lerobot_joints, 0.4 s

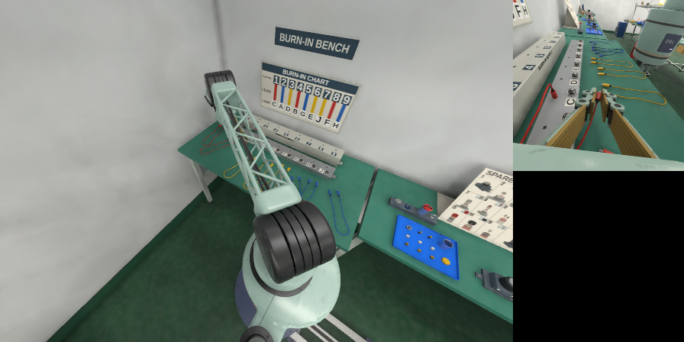R joints 35 81 46 -23 108 -21, 606 -554 887, -85 14 -51, 17 99 0, 13. Torso joints 224. Base. Camera 23 147 1648, 36 -52 -78, -82 -57 0
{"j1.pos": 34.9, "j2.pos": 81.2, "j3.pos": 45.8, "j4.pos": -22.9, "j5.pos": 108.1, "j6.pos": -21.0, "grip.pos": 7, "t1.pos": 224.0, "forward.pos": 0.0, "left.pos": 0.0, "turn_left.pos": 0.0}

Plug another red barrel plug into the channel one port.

{"j1.pos": 37.6, "j2.pos": 70.1, "j3.pos": 54.8, "j4.pos": -18.8, "j5.pos": 94.0, "j6.pos": -22.7, "grip.pos": 0, "t1.pos": 224.0, "forward.pos": -0.2, "left.pos": 0.0, "turn_left.pos": 0.0}
